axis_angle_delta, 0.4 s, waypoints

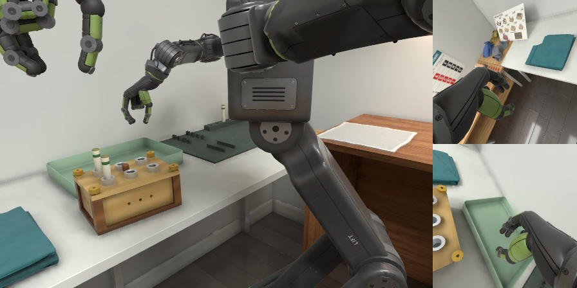R 433 -116 964, 1 2 -100, 100 4 1, 30, tips 15 25 124, 24 69 125, 6 69 126, -10 40 66, -21 39 60. L 204 480 1177, 1 0 -100, -94 -34 -1, 34, tips 15 -22 125, 24 -71 125, 6 -71 125, -10 -40 66, -21 -39 59. Base. Camera -26 768 1192, 22 -92 -31, -97 -22 -3

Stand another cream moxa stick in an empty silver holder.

right position: 0.5 -14.8 -0.5; rotation: -0.05 0.06 -1.00 5.6; thumb: 0.0 0.0 0.1; index: -0.1 0.0 0.0; middle: 0.0 0.0 0.0; ring: 0.0 0.0 0.0; little: 0.0 0.0 0.0
left position: 0.0 0.0 0.0; rotation: 0.89 -0.45 0.03 0.1; gripper: 3.4; thumb: 0.1 0.0 0.0; index: 0.0 0.0 0.0; middle: 0.0 0.0 0.0; ring: 0.0 0.0 0.0; little: 0.0 0.0 0.0
base: 0.0 0.0 0.0
